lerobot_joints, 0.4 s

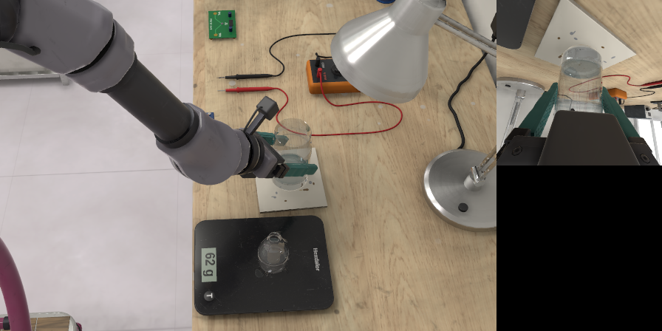R joints 93 50 7 104 -45 -30 -150, 348 -810 66, 43 -61 -66, 82 57 0, 67. Camera -262 -700 901, 58 -3 -82, -5 -100 0
{"j1.pos": 92.8, "j2.pos": 50.2, "j3.pos": 7.0, "j4.pos": 104.1, "j5.pos": -45.4, "j6.pos": -29.6, "j7.pos": -149.7, "grip.pos": 84}

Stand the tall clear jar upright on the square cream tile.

{"j1.pos": 92.8, "j2.pos": 50.4, "j3.pos": 6.9, "j4.pos": 104.0, "j5.pos": -45.4, "j6.pos": -29.6, "j7.pos": -149.7, "grip.pos": 100}
